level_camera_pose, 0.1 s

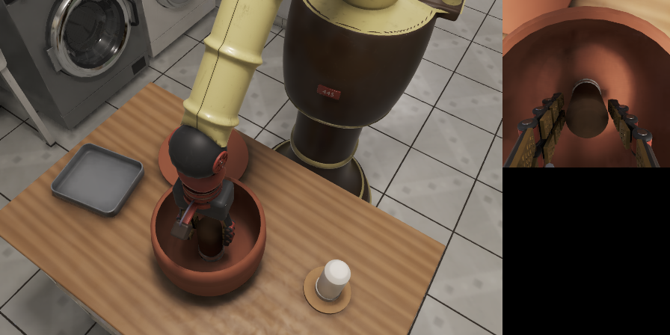R -54 759 356, 1 100 1, 94 -1 -33, 62. Camera 864, 3 83 56, 100 -4 0
R486690339501600501594499467062

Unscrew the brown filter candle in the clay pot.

R486690339500600501594500467022
